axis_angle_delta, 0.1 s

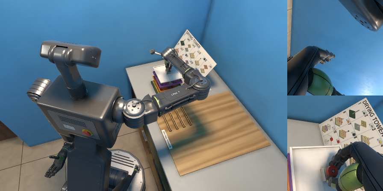R 583 -265 998, -1 0 -100, 99 -13 -1, 20, tips 15 28 124, 24 63 126, 6 63 125, -10 41 57, -22 41 52. L -144 284 701, -64 16 75, 77 15 62, 96, tips 15 12 123, 21 -106 124, 4 -106 125, -13 -107 122, -28 -104 102. Base. Camera -364 -386 1854, 61 19 -77, 29 -96 -1

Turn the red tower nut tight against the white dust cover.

right position: 0.1 -0.1 0.0; rotation: -0.02 0.00 -1.00 25.8; gripper: 0.5; thumb: 0.2 1.2 -0.3; index: -0.1 -0.8 -0.2; middle: 0.0 -0.5 -0.1; ring: -0.1 0.0 0.0; little: 0.0 0.0 0.0
left position: 0.0 0.0 0.0
base: 0.0 0.0 0.0
